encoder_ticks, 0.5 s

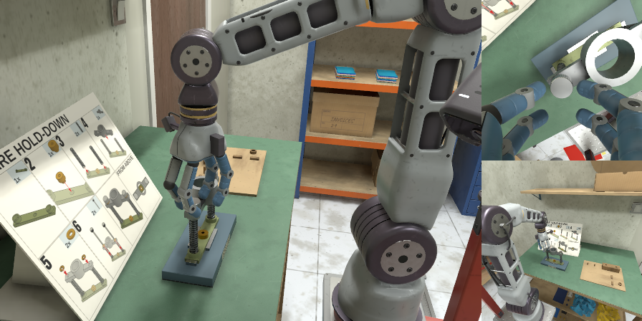R joints -11 -7 118 0 68 133, 667 68 157, 0 0 -100, -52 -85 1, 33, tips 18 -25 147, 18 25 147, -18 24 147, -18 -24 147. Torso joints 245. Base. Camera 491 690 533, 15 -90 -42, -98 -18 3
1920,1974,3396,2045,2824,3560,33,18,-25,147,18,25,147,-18,24,147,-18,-24,147,245,0,0,2048

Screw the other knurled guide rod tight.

1919,1978,3411,2045,2806,3561,33,18,-24,147,18,23,147,-18,23,147,-18,-23,147,245,0,0,2048
